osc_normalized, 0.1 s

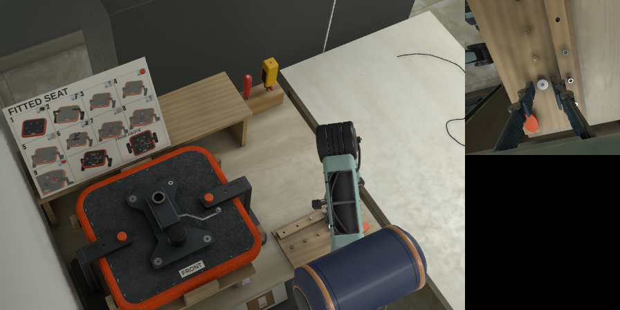R 359 -234 37, 0 0 -100, 100 0 0, 35. Base. Camera -265 526 1865, 46 -27 -84, -47 -88 3

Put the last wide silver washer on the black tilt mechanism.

[0.000, 0.000, 0.000, 0.000, 0.000, 0.000, 0.83, 0.000, 0.000, 0.000]
